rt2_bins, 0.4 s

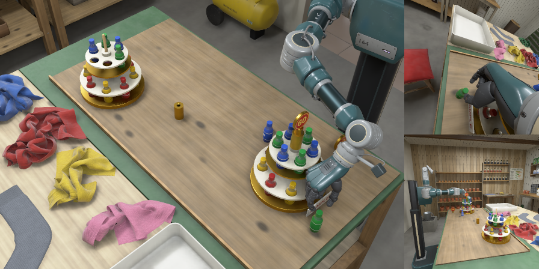R 670 151 121, 9 15 -98, 82 -58 -1, 19, tips 15 23 124, 15 70 125, 6 44 74, -10 40 66, -21 39 59. Base. Camera 1438 346 1193, -53 -41 -74, -61 79 0

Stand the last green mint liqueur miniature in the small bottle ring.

0 128 128 116 128 128 128 207 128 129 128 128 128 128 128 128 128 128 128 128 128 128 128 128 128 128
